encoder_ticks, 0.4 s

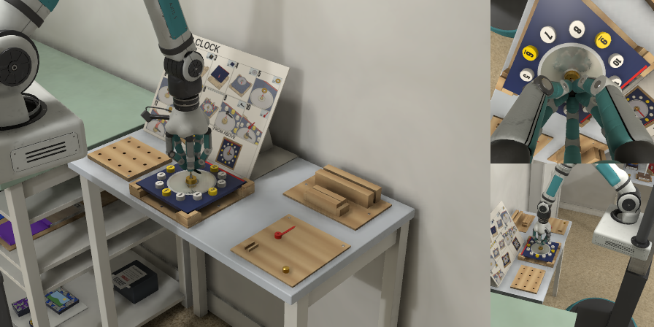R joints -11 42 119 0 18 20, 484 80 84, 0 0 -100, 99 -16 0, 10, tips 0 -13 146, 12 -4 146, 7 10 146, -7 11 147, -13 -5 146. Torso joints 787. Base. Camera -260 -1207 923, 50 71 -49, 81 -58 -1
1928,2530,3408,2049,2252,2274,10,0,-13,146,12,-4,146,7,10,146,-7,11,147,-13,-5,146,787,0,0,2048

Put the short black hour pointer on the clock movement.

1930,2531,3408,2049,2251,2272,0,0,-1,139,-2,0,137,-2,-3,136,1,-6,135,2,3,136,787,0,0,2048
